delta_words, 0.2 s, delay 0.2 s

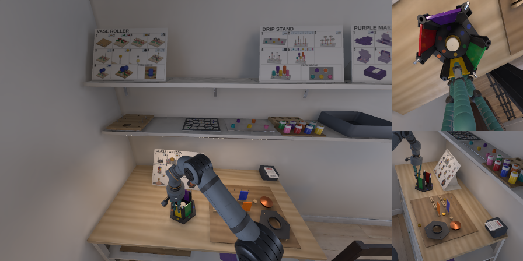R -116 806 494, -1 100 0, 99 1 13, 20. Base. Camera 918, 0 47 88, 100 0 0

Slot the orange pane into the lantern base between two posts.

R right 1 up 25 tipaway 0 open 12
